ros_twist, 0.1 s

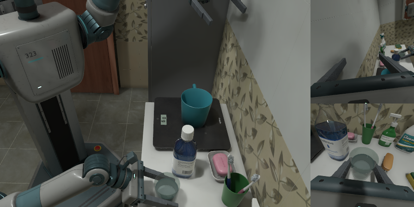R 683 60 36, 55 63 -55, 76 -65 0, 76. L 489 518 431, 91 -28 -32, -34 -93 -17, 128. Camera 946 -275 786, -54 53 -66, 69 72 1

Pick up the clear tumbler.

right_twist: {linear: {x: 0.001, y: -0.003, z: 0.087}, angular: {x: 0.00, y: 0.00, z: 0.00}}
right_gripper: {position: 0.062}
left_twist: {linear: {x: 0.000, y: 0.000, z: 0.000}, angular: {x: 0.00, y: 0.00, z: 0.00}}
left_gripper: {position: 0.128}
